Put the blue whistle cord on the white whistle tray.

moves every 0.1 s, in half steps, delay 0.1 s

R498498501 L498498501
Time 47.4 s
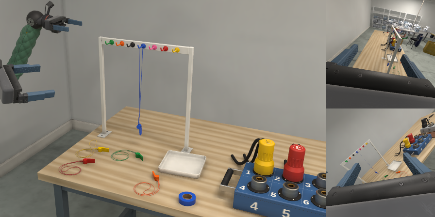C522 R418585512582507557551535422110e340685419 L397586716594507466465507406110e278683765

R501498504
R509498512498498501495
R525498527496496500500
R544500541492494501496
R558504557490492502500
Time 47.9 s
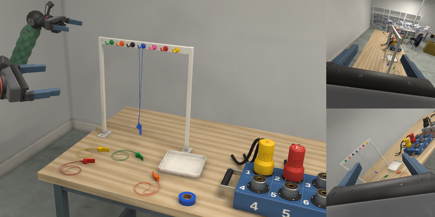C522 R424586518581509558553533422101e341677416 L397586716594507466465507406110e278683765

R569504568487490501495e525390471
R563504564489490500500e522390474
R546502547492492501500
R531502535494494500500
R525500531496496500500e505420485
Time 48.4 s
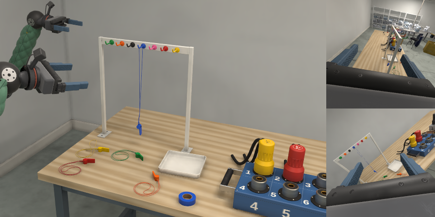C522 R438587531576515563558528423096e345656410 L398586716594507466465507406110e278683765

R528500528496496500495e522454500
R529502532494494500500e560518535
R536504542494494500500e590552560 L498498501
R538502550494494500500e592548565
R539502556492492501495e591538570
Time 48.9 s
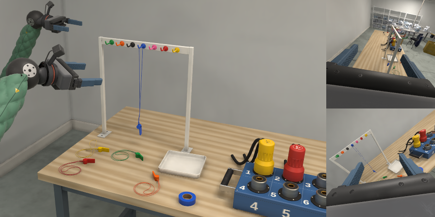C522 R447588541573519565561524424091e355651414 L398586716594507466465507406110e278683765

R544502571489490500500
R551504588487490501496 L494496500
R549506599485490501500
R543508599485490501495
R536508604487488501500 L496498500
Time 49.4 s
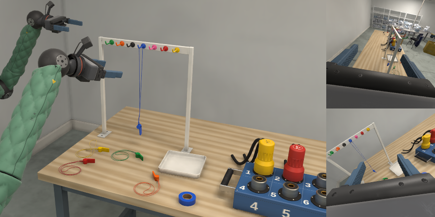C522 R460591562567527569568516428077e380657435 L398586716594507466465507406110e278683765

R530506604487488501495
R525506604487490501500e574502602 L494496500
R521508604488490502496e567500603 L496496500
R517510605488490502500e560496599
R513508606487490501496
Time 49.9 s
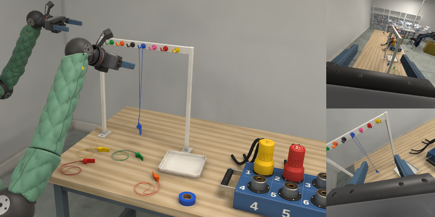C522 R468594594558538572575508435068e403656466 L397586716594507466465507406110e278683765

R509508608487490501500
R506508605489490500495
R504508606490490502500
R505506601490490502497
R502506589490492502500
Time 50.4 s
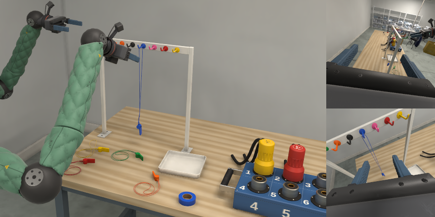C522 R470597621552546573581503441056e412652485 L397586716594507466465507406110e278683765

R500504573492492501500e522492575
R499502548496494500500
R501500525497498499500
R498498507
R497496499500500500500
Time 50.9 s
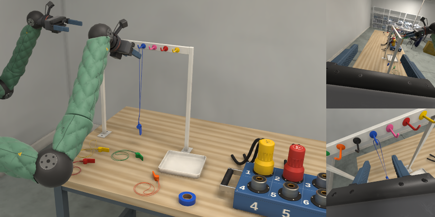C522 R471598636548550572583500445056e417648500 L397586716594507466465507406110e278683765

hold
hold
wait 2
R498496494
R497494493
hold
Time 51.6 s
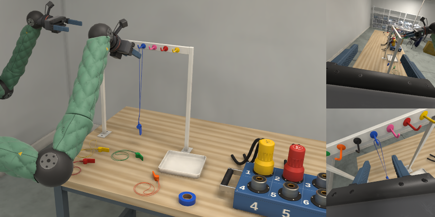C522 R471598635548550572583500445056e417648500 L397586716594507466465507406110e278683765

hold
hold
R504502505500500500497
R509510513
R518522530500500500495
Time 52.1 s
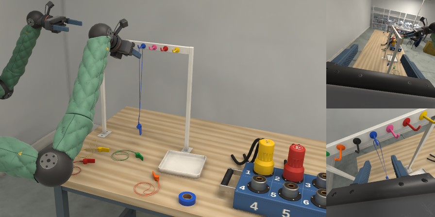C522 R471598636548550572583500445053e417648501 L397586716594507466465507406110e278683765

R523530543500500500491
R527534548
R525532544
R519524533
R512514519
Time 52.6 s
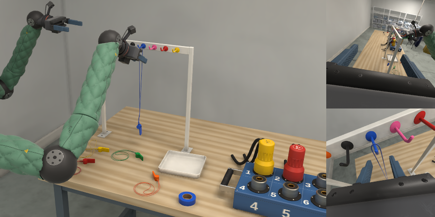C522 R478607648548551572584500445044e418650509 L397586716594507466465507406110e278683765

R505506507
R500498500502500499497
R497496499502500499497
hold
R497496497500500500460
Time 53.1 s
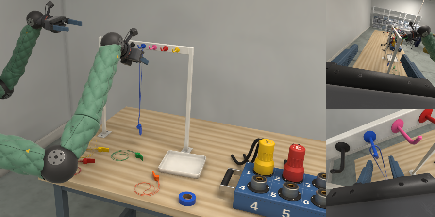C522 R479609650548550572583500445041e418652511 L397586716594507466465507406110e278683765

R499496496
hold
hold
hold
hold
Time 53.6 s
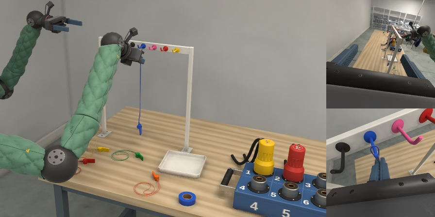C522 R479609650548550572583500445001e418652511 L397586716594507466465507406110e278683765

hold
hold
R497478493
R495460487
R489456476
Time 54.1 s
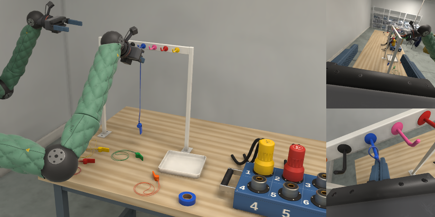C522 R479605649548550572583500445001e419649511 L397586716594507466465507406110e278683765

R483468468
R481478456
R481492451
R494518462e491524478
R507540478500502500500e491534488
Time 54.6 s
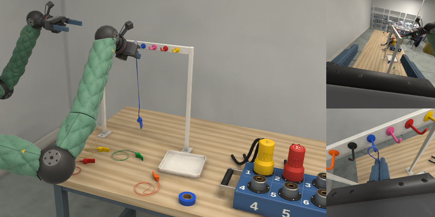C522 R475601640548550572583500445001e418648505 L397586716594507466465507406110e278683765

R520548486498506501500e492534497
R528540483498510501500
R536522476501514502500 L497496497
R540506465500516500500
R549496449498518501500
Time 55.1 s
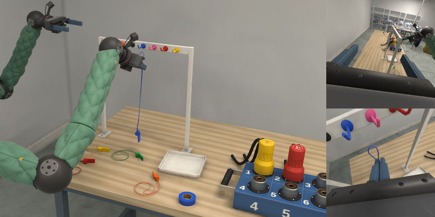C522 R484611634554551567578500437001e416654500 L397586716594507466465507406110e278683765

R557494437498518501500
R567496425499520503500
R574498420499522503500
R580498420498522501500
R584498423498522501500
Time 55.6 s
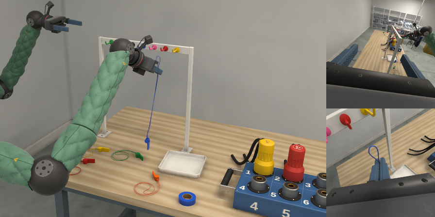C522 R500611618563553557566501425001e415651495 L397586716594507466465507406110e278683765

R580496435500520500500
R575496445500520500500
R565496458498518501500e507494523
R557496465498516501500
R547500471500514500500
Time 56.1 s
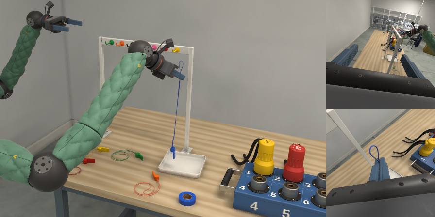C522 R521611603571554544553500415001e415647493 L397586716594507466465507406110e278683765

R536504471500512500500
R528506472500510500500
R520506475
R511504483499504498500 L499496496
R502498493
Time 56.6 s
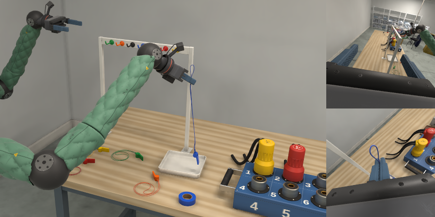C522 R530613597575555538545500411001e416646495 L397586716594507466465507406110e278683765

R497496499500500500500
hold
hold
hold
hold
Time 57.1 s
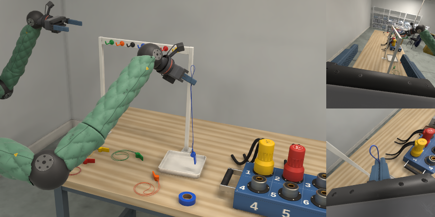C522 R530613597575555538545500411001e416646494 L397586716594507466465507406110e278683765

hold
R479508519
R461518539
R451528551
R454534548 L497496499
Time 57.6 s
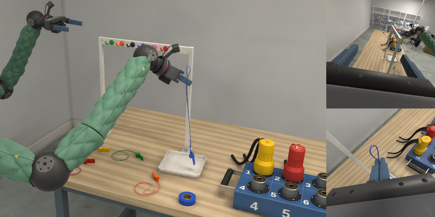C522 R525616603575554538545500411001e416648495 L397586716594507466465507406110e278683765

R472548539
R494560528 L499496496
R519574523
R538584522
R550590517
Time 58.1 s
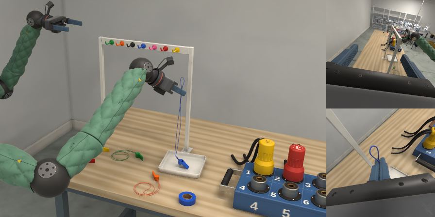C522 R523632612575555538545500411001e415655498 L397586716594507466465507406110e278683765

R554594511
R548594503e497542536
R544600496e493546531
R533602485
R520604479
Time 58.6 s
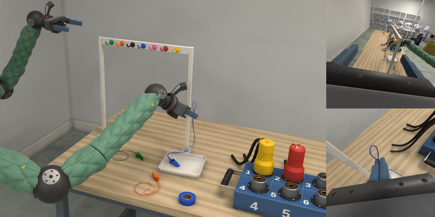C522 R537661614575555537545500411001e413667504 L397586716594507466465507406110e278683765

R502602478
R489600476
R479592478
R472586478
R472572483e477546492
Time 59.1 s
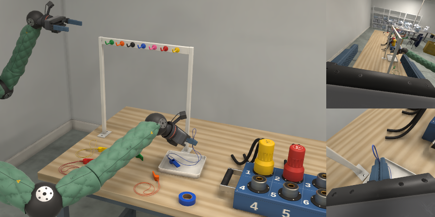C522 R535685609575554538545500411001e408677499 L397586716594507466465507406110e278683765

R474562482
R480542486
R487526488
R491512493
hold
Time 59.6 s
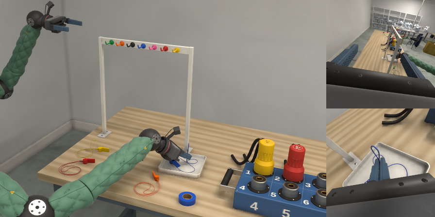C522 R530698606575554537545500411001e403686494 L397586716594507466465507406110e278683765

hold
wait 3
R498496501
hold
hold
hold
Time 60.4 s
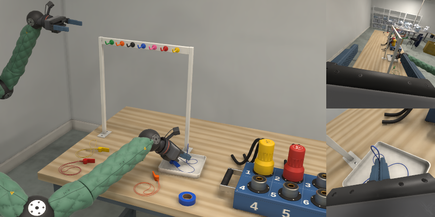C522 R530698606575555537545500411001e403686494 L397586716594507466465507406110e278683765

R499498498500500500540
R499498498500500500540
R499496498500500500540
R499496498500500500526
hold
hold
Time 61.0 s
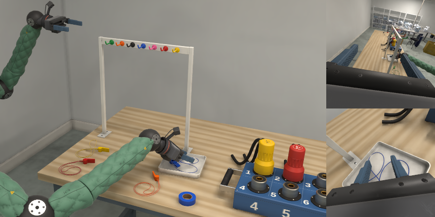C522 R530699606575555537545500411050e403686494 L397586716594507466465507406110e278683765

R494492496
R486486492
R473472485
R459456477
R451438474502500499519
